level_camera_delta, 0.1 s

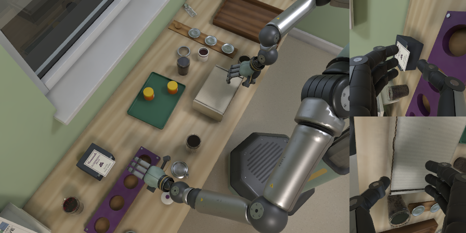R 288 1150 710, -32 94 10, -91 -33 24, 58, tips 0 -39 145, 23 36 147, 0 37 146, -23 37 146. L -158 1148 303, -74 42 52, 45 89 -7, 30, tips 0 24 145, 23 -23 146, 0 -23 147, -23 -23 147. Base. Camera 1288, 0 91 42, 100 0 0

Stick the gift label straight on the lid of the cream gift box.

R500500500500500500501t500500500i500500500m500500500r500500500 L456513485487500503501t500500500i500500500m500500500r500501500 B500500500
